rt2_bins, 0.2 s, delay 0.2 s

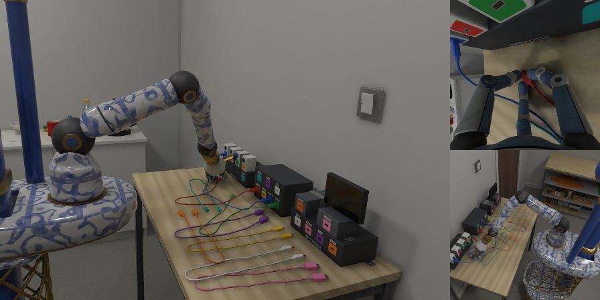R 625 293 16, 45 54 -71, -43 -56 -70, 13, tips 0 -15 147, 14 5 146, -14 4 146. Base. Camera 59 -1051 547, 38 88 -27, 92 -39 4

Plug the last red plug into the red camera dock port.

0 128 128 128 128 128 128 255 128 130 127 126 127 126 130 127 126 128 128 128
